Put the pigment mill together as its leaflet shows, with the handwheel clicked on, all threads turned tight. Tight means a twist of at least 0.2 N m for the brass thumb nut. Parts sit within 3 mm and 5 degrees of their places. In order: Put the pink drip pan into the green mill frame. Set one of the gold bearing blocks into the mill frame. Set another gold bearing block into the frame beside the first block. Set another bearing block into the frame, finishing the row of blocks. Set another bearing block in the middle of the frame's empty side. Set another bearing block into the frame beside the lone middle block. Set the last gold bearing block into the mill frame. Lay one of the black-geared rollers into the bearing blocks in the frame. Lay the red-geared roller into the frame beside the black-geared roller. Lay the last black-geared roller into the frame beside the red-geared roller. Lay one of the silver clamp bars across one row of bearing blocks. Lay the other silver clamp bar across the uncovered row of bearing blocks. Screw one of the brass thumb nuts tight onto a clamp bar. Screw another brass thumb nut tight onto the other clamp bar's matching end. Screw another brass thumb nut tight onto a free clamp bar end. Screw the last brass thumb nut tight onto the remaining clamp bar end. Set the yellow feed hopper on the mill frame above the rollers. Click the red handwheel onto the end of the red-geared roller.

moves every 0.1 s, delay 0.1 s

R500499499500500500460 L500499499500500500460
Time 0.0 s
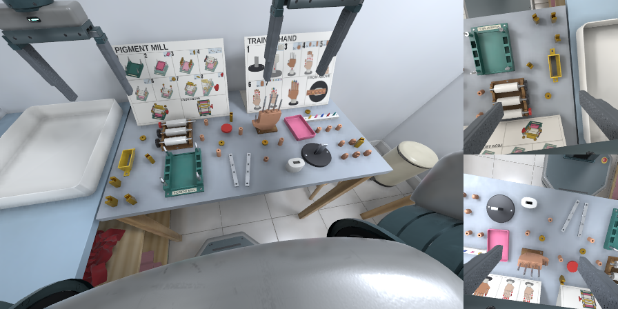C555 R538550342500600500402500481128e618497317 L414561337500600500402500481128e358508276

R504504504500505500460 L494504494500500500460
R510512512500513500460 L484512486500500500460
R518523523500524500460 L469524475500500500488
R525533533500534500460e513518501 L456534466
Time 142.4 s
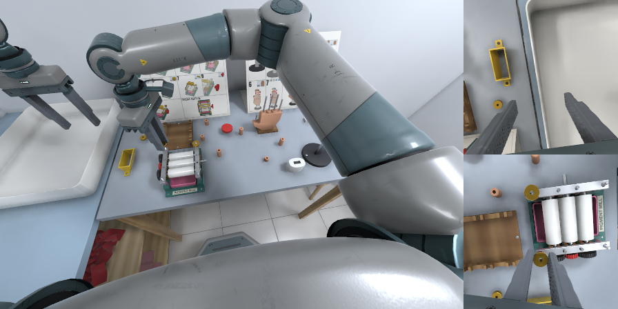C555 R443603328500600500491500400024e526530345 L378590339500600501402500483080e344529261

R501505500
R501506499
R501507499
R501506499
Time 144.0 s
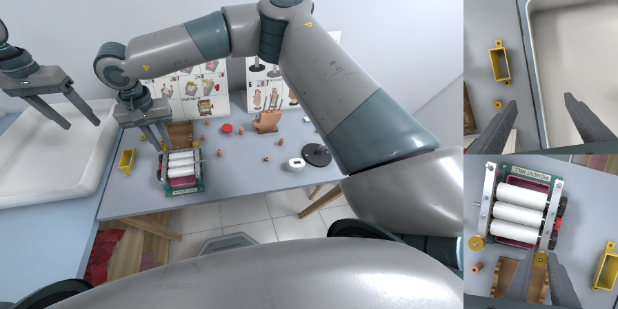C555 R442606329499600500400499505024e526525344 L378590339500600501402500483080e344529261

R502499500500580500500
R502499500500580500500
R502499500500580500500
R502499500500580500500e494481492
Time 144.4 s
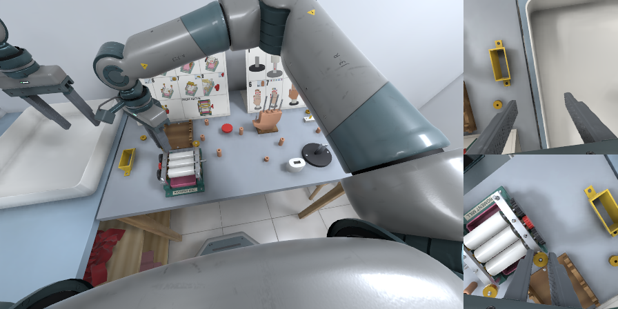C555 R442606329499600500430500572024e525520342 L378590339500600501402500483080e344529261

R503499500500580500500
R503499499500580500500
R503499499500582499500
R503499499500583499500
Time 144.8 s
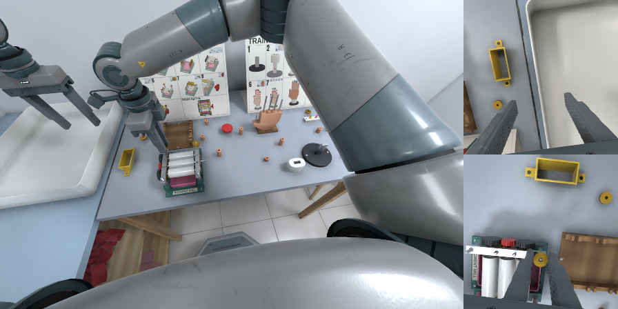C555 R442606329499600500509500600024e524513339 L378590339500600501402500483080e344529261

R503499499499584499500e490477487
R503499499500584500500
R503499498500584500500
R503499498500584499500
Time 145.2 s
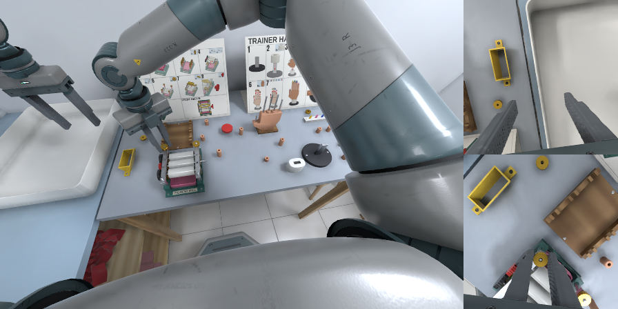C555 R442606329500600500583500555024e521506335 L378590339500600501402500483080e344529261

R503499498499584499500
R503499498499584499500
R503499498500583500500
R502499498500565499500
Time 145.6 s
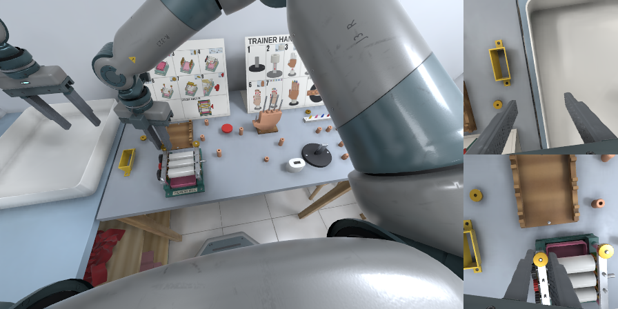C555 R443606329500600499595500469024e518498329 L378591339500600500402500483080e344529261

R502499498500519499500
R502499498500473499510e501511507
R502499498500439499509
R502500499500423500500
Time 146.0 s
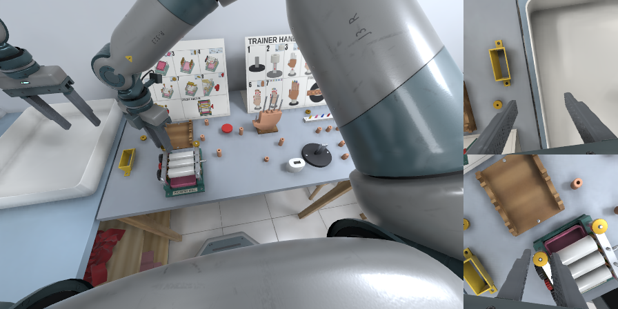C555 R443606329501600500595499470033e517498329 L378590339500600501402500483080e344529261

R501500500500418500500
R501500499500417500500
R501499499500417500500
R501499499500416500500e508527515
